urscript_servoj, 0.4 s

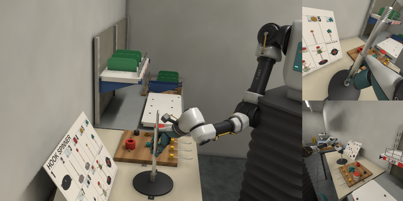R joints 16 -4 79 -45 -84 110, 495 -316 126, 36 -6 -93, -19 -98 -1, 7, tips 16 34 124, 24 56 125, 8 58 126, -10 43 56, -22 42 51. Torso joints 449. Base. Camera 1223 509 764, -60 -72 -35, -78 62 6
servoj([0.2726, -0.0776, 1.3791, -0.7819, -1.4673, 1.9147])
rq_move(235)
set_thumb([0.016, 0.034, 0.124])
set_index([0.024, 0.056, 0.125])
set_middle([0.008, 0.058, 0.126])
set_ring([-0.010, 0.043, 0.056])
set_little([-0.022, 0.042, 0.051])
set_torso([0.449])
set_base([0.000, 0.000, 0.0000])

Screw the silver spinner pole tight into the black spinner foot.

servoj([0.6281, -0.0864, 0.8379, -0.6870, -1.8673, 2.6668])
rq_move(255)
set_thumb([0.018, 0.055, 0.116])
set_index([0.022, 0.046, 0.121])
set_middle([0.005, 0.043, 0.118])
set_ring([-0.010, 0.043, 0.055])
set_little([-0.021, 0.042, 0.051])
set_base([0.000, 0.000, 0.0005])
